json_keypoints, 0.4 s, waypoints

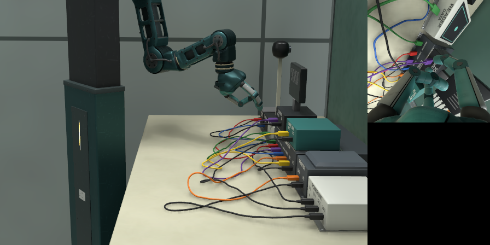R 268 -371 138, 55 -41 -72, 58 -43 69, 30, tips 0 29 107, 18 10 152, -18 10 152. Base. Camera -917 -1564 480, 58 78 -23, 80 -60 1
{"arm": {"points": [201.8, -321.1, 224.5, 253.8, -360.1, 120.5, 282.9, -381.4, 155.1], "thumb": [0.0, 29.3, 106.6], "index": [17.6, 10.2, 152.4], "middle": [-17.6, 10.1, 152.2]}, "base": [0.0, 0.0, 0.000]}

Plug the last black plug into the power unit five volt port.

{"arm": {"points": [283.6, -195.6, 202.5, 341.3, -226.2, 98.8, 372.9, -243.2, 133.4], "index": [17.5, 10.1, 152.4], "middle": [-16.7, 9.9, 151.6]}}
